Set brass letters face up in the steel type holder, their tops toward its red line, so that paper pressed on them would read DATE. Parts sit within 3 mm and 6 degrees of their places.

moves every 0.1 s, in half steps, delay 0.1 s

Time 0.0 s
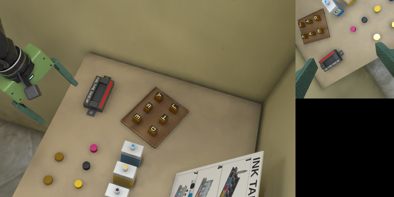C557 R467682360545589502441532426104e368535350

hold
B500500505
B500500519
B500500537
B500500552
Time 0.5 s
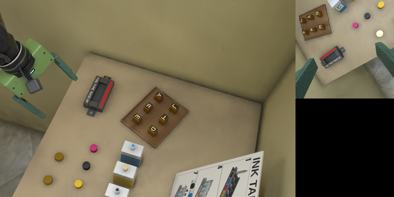C557 R467682366545589504443532424104e367535351

B500500562
B500500565
B500500562
B500500553
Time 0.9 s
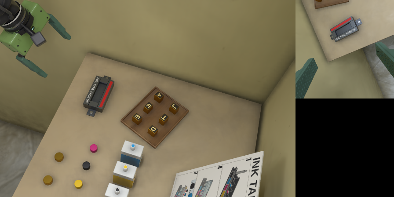C557 R460682398544589511458531415104e365535365

B500500539
B500500521
hold
hold
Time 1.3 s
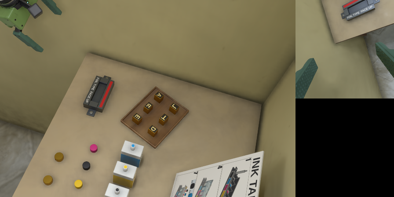C557 R454682415542589516467531411104e362535374

hold
hold
R502500500500500500487
R513506492500502500500
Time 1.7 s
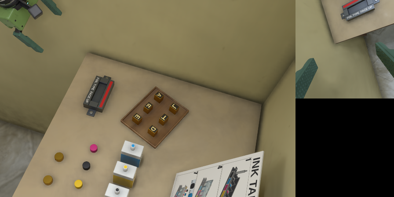C557 R454682414542589516466531411104e363535374

R528512485500506502477
R553524470499516506500
R572532457497528512483
R579536455498540516500
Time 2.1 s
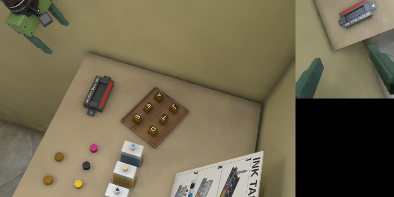C557 R462686410541591512458530414077e368537374

R574532457502548518481
R568530458504556518500
R568532458506562517482
R570534458508568517500
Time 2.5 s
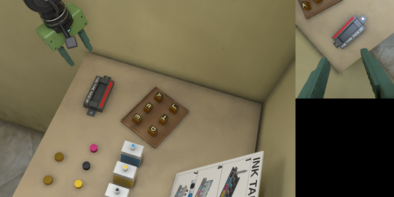C557 R476692402531595502430524432053e384545375

R572536457510574517500
R572536459512578515500
R570536462512578513500
R570538462512578513500
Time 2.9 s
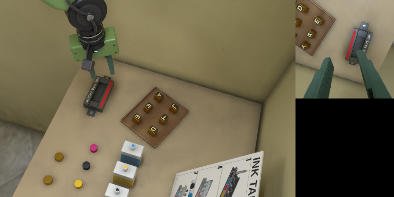C557 R493700392516599495402515488040e402555374

R570542464512578513500
R570546464511578511500
R569550466509574509500
R561554471507556507500
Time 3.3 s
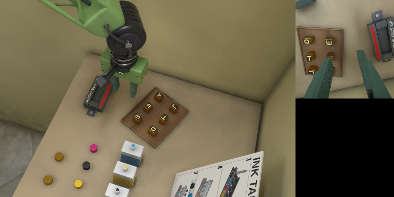C557 R508710384504600498411505545040e419568369

R548554476505534505500
R528540485502516504500
R511526493
hold
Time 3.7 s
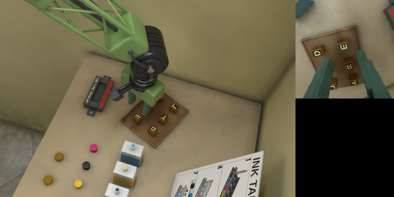C557 R517720380500600500423500564040e431580366

R500502500
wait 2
R500512500
R500526500
R502548502500500498500
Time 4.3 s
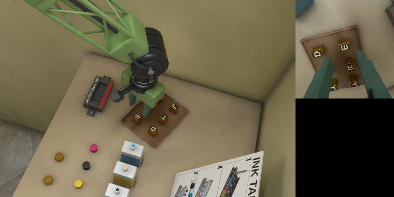C557 R517720380500600500423500564040e432581366

R502558502502500496500
R500554502
R498540498500500502500
R500522500
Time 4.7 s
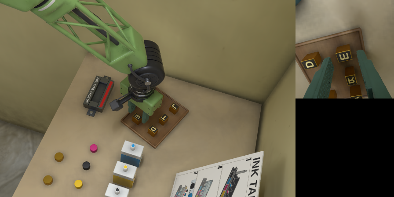C557 R518731380501600500423501564040e436586367

R500512500500500502475
hold
hold
hold
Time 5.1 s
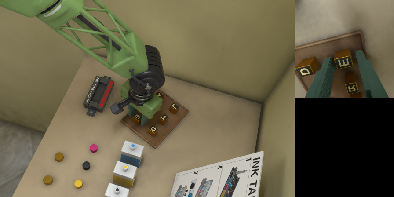C557 R517735380500600501423500564032e438588367

hold
hold
R500498500
R500486500500500498500
R498470502500502496500
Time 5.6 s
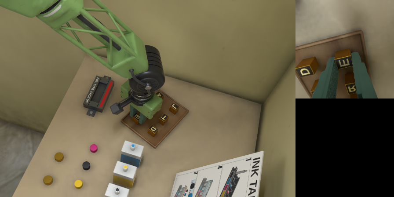C557 R517735380500600501423500564023e438588367

R487448512500516496500
R476436523502532496500
R471448528502552496500
R473474525504570500500
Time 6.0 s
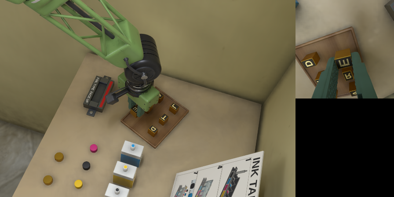C557 R515725382503600501431502572023e432581368

R476492523504578502500
R476492521504578502500
R474494521502578502500
R476498521502578502500
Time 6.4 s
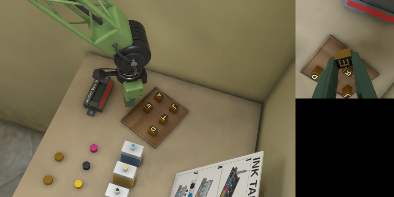C557 R509722387504600501479500598023e427576371

R476500521504578502500
R474500521504578500500
R476500521502578502500
R474498523502578502500
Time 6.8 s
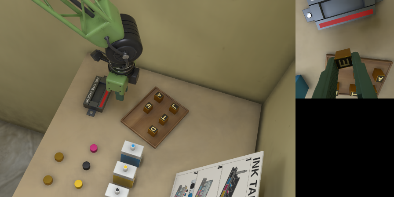C557 R504722392504600501536498593023e424574373

R476500521502578502500
R474498521504578502500
R476500521504578502500
R476502521502578502500
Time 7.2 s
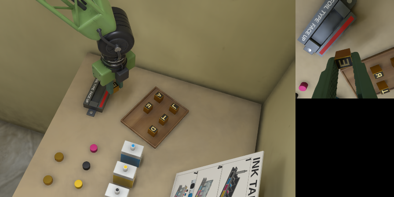C557 R499721396503600501581497558023e422572376

R476504523502578502500
R474506523502578502500
R473510525500574502500
R475520527500560504500
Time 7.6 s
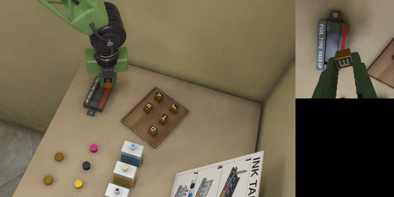C557 R494722400503600501599497511023e419571379

R479528527500542504500
R488524516500522504500
R495514507
R500506500
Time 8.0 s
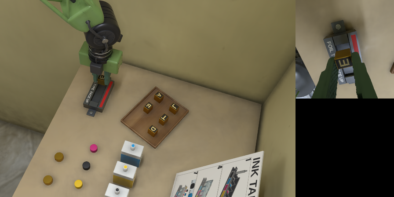C557 R489727406501600500596500472023e420573384

hold
hold
hold
R500502500498500500500
R500506502
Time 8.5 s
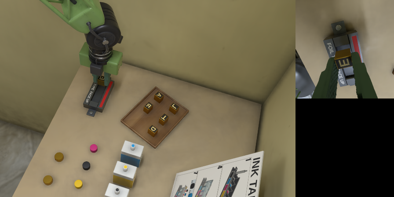C557 R489728406500600501596500472023e421574384

R500510504
R500510502
R500510500
R500510500
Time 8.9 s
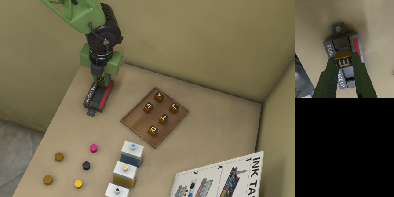C557 R489730406500600500596500471023e422575385

R500512500
R500512500
R500510500
R500508500
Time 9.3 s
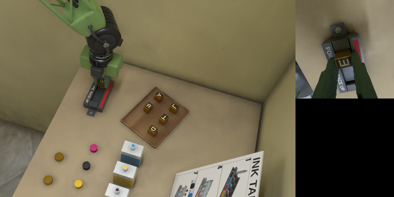C557 R489732406500600500596500471023e423576385

hold
hold
R500500500500502500510
R500500500500502500508
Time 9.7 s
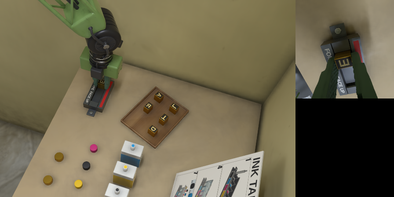C557 R489733406500600500596500471023e424577385

hold
hold
hold
R502490500
R504476500502500498509
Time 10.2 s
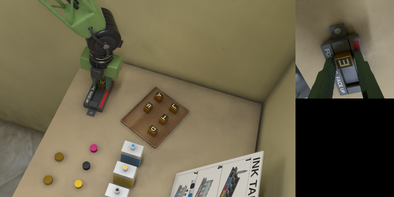C557 R489733406500600500596500471031e424577385

R517462494507508491500
R537456488515520486500
R545464485522530483500
R543478489526538481500
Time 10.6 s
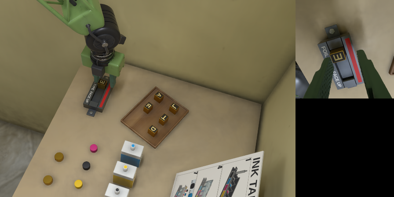C557 R492728406504600503594497467040e421573381

R541490487524544479500
R541494487518546480500
R540496483514548480500
R540496483512550481500
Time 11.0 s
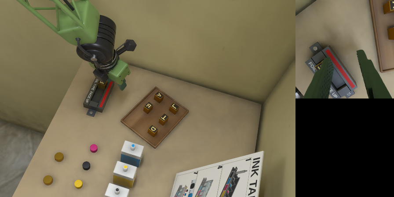C557 R502723403523596517577492436040e420570375

R540496481512550481500
R538496481512548479500
R540496479512548479500
R540496479514548478500
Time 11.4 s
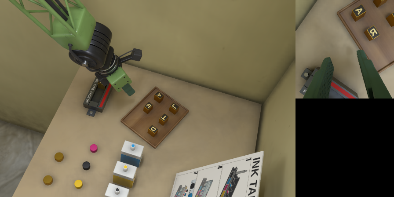C557 R511722398542590513547490412041e420570375

R540496479513546476500
R540496479513546476500
R540496477511546477500
R539496475509548477500
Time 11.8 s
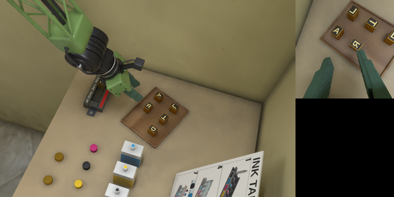C557 R519721394559580504513495401040e422573376

R537496474505548477500
R535494472499550478500
R533498472496550482500
R531500470494552487500
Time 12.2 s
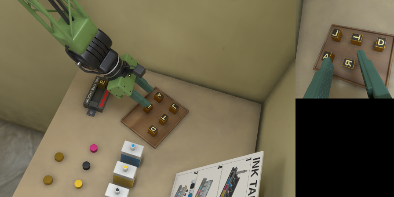C557 R528720388570570484477501403041e425577382

R531504468493550489500
R535510470493548493500
R529512476496534496500
R518516486498518498500
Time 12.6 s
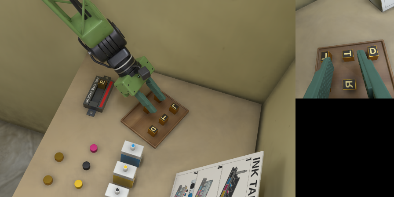C557 R534721381564563456443500418040e431586388

R507512493
R504506500500502500500
hold
hold
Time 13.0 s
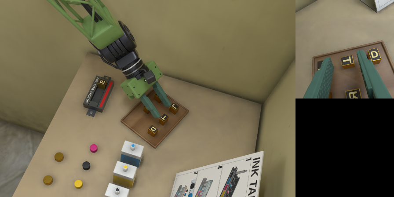C557 R537724379560562450437500423041e434590390

R502508498
R505516495
R509526491
R511532489
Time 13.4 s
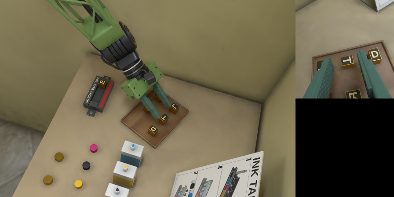C557 R537725379560562450437500423040e435591389

R511530491
R507524493
R504514496
R504508498500500500475
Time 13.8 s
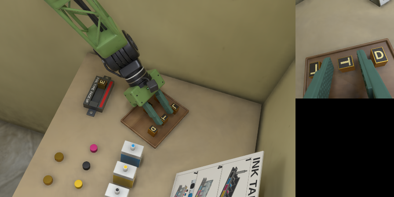C557 R539731377560562450436500423041e439596389

R502504500
hold
hold
R500498500
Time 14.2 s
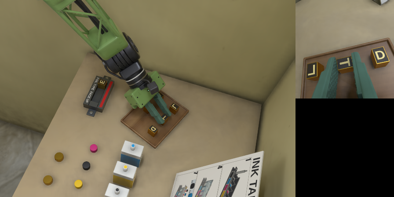C557 R540732377560562450436500423024e440597389

R500484500
R496468502500500498500
R479448509500492504500
R462442517501482512500
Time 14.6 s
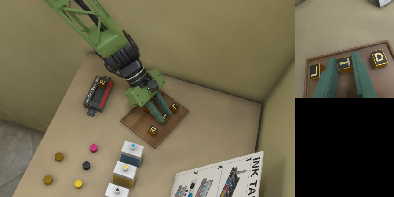C557 R540729377561562450436500423023e438595389

R454454519503470522500
R460484521501462530500
R464500518501456530500
R464502520503452528500
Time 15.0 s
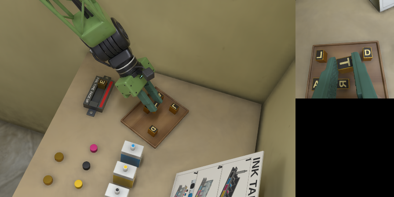C557 R532720380561569461450495413023e429582384

R464502520505450526500
R464504520507450523490
R464504522508450519500
R462504522508448517500
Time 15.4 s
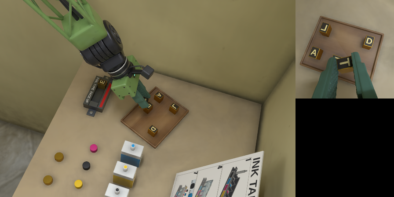C557 R524721385555582486489490401023e424575377

R462504521508446513500
R462502521509446509500
R462504521511448507500
R462502521512450503500
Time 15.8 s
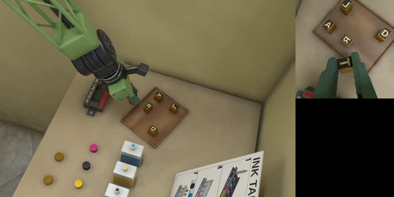C557 R516721390547588510528496404023e421571370

R462500521514450498500
R462498521516448496500
R462498522517448492500
R462498522519448490500
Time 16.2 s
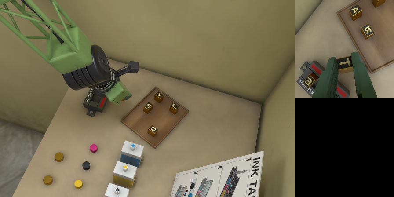C557 R508721394539585534561503421023e421569364

R462496522520450484500
R460498521522454481500
R456498523524456477500
R454502523524458477500
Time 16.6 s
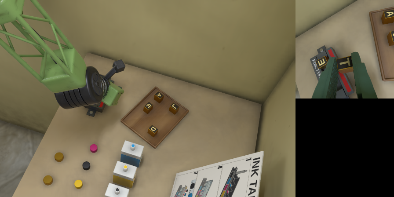C557 R499720399532575558585504448023e424571357

R454516523520468484500
R460530523513480494500
R476530517
R491520507502496502500
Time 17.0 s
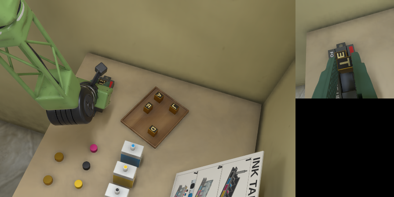C557 R490723404524563574595499470023e430577354

R498510502
hold
hold
hold
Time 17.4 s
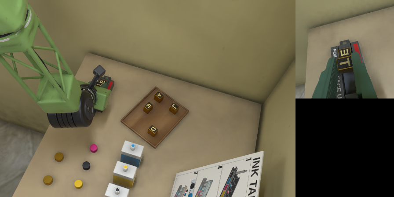C557 R489726405522562575596500471023e432579355

hold
R500502502
R503504506
R503506508
R503508506498500500500
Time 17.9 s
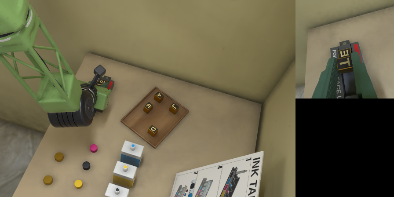C557 R489727406522562575596500471023e432580355

R500510504
R500510502
R500510500
R500508500
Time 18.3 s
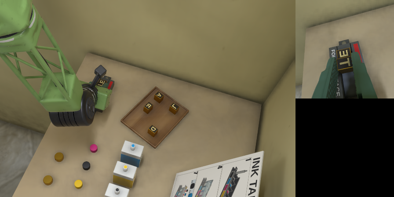C557 R489729407522563574596500471023e433581356

R500508500
R500506500
R500504500
hold
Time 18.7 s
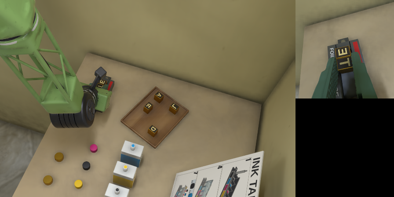C557 R489730407522563574596500471023e434582356

hold
R500500500500500500510
R500500500500500500508
hold
hold
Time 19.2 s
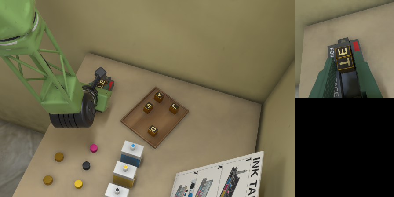C557 R489730407522563575596500471030e434582356

R500496498
R500484496500502498500
R511468493500504496509
R541454485499508494500
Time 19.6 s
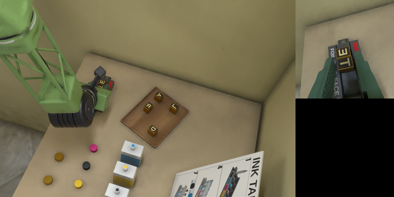C557 R489728406524563574596499470031e434581356

R572454482499516494500
R599472482500524498500
R613490483500532502500
R621500484500536504500
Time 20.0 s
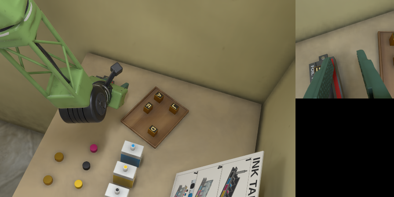C557 R506720403535562570591497458040e431578355

R615500485500534504500
R603508488502528502500
R579514491502522500500
R546516495502512500500
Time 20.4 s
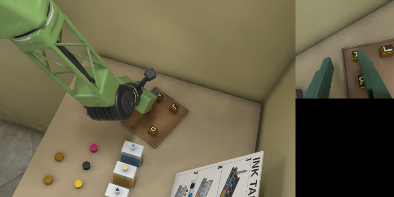C557 R529721400548563562579500439040e436584356

R520514498
hold
R502502500
hold
